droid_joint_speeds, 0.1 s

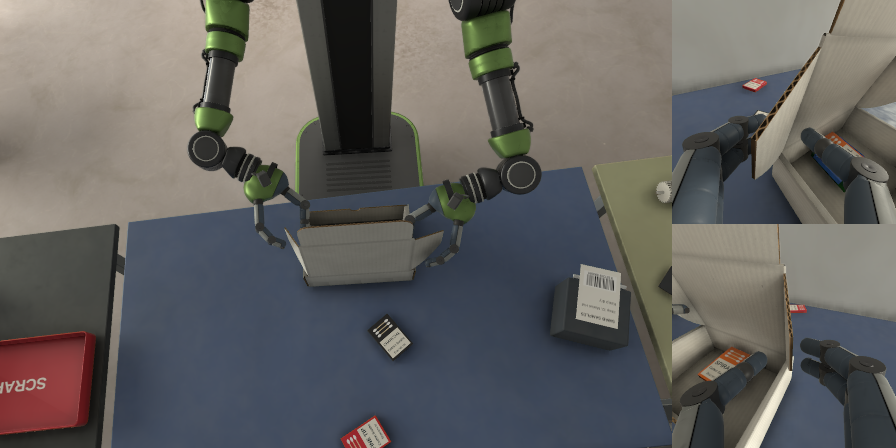R joints 12 -7 77 75 -75 -8, 535 -131 148, 85 41 -33, 47 -88 11, 34, tips 0 -26 145, 12 25 146, -12 24 146. L joints 13 9 55 77 -86 -12, 580 123 135, 74 -58 -33, -61 -79 3, 34, tips 0 26 145, 12 -25 147, -12 -25 146. Torso joints 816. Base. Camera 868 18 1016, -37 -6 -92, 2 100 -8

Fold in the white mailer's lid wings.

[-0.11, -0.01, 0.43, -0.34, -0.04, 0.97, 0.77, 0.000, 0.033, 0.001, 0.000, -0.041, 0.001, 0.000, -0.044, -0.001, -0.04, -0.19, 0.86, -0.60, -0.19, 0.88, 0.77, 0.000, -0.034, -0.002, 0.000, 0.041, 0.001, 0.000, 0.041, 0.001, 0.000, 0.000, 0.000, 0.00]
